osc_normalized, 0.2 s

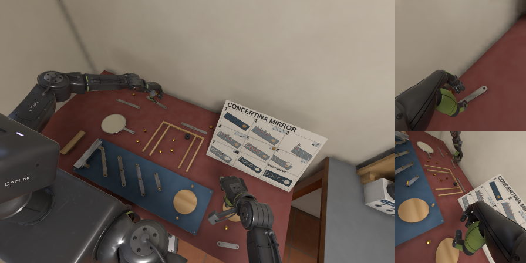R 291 -355 159, 0 1 -100, 81 58 1, 10, tips 18 29 106, 18 65 108, 6 43 74, -10 40 66, -21 39 60. L 670 170 43, 3 -1 -100, -98 19 -3, 24, tips 15 -27 124, 24 -66 125, 6 -67 126, -10 -40 66, -22 -39 59. Base. Camera 77 -300 838, 52 18 -84, 41 -91 6

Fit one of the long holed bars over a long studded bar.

[-0.002, 0.002, 0.001, 0.000, 0.000, 0.000, 0.78, 0.000, 0.000, 0.000, 0.000, 0.000, 0.000, 0.000, 0.000, 0.000, 0.000, 0.000, 0.000, 0.000, 0.000, 0.000, -0.003, 0.004, -0.004, -0.007, -0.007, 0.016, 0.49, 0.000, 0.000, 0.000, 0.000, 0.000, 0.000, 0.000, 0.000, 0.000, 0.000, 0.000, 0.000, 0.000, 0.000, 0.000, 0.000, 0.000, 0.000]
